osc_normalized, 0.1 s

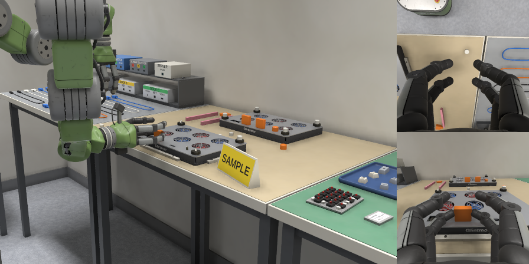R 435 31 65, 100 0 0, 0 -100 0, 42, tips 18 -29 147, 18 29 147, -18 22 146, -18 -23 146. L 451 351 134, 0 0 -100, 0 100 0, 34, tips 18 25 147, 18 -25 146, -18 -25 147, -18 25 146. Base. Camera -281 -956 382, 64 72 -26, 75 -66 1

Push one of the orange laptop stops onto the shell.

[0.000, 0.000, 0.000, 0.000, 0.000, 0.000, 0.32, 0.000, -0.006, 0.000, 0.000, 0.008, 0.000, 0.000, 0.070, 0.019, 0.000, -0.071, 0.019, 0.000, 0.000, 0.000, 0.000, 0.000, 0.000, 0.46, 0.000, 0.000, 0.000, 0.000, 0.000, 0.000, 0.000, 0.000, 0.000, 0.000, 0.000, 0.000, 0.000, 0.000, 0.000]
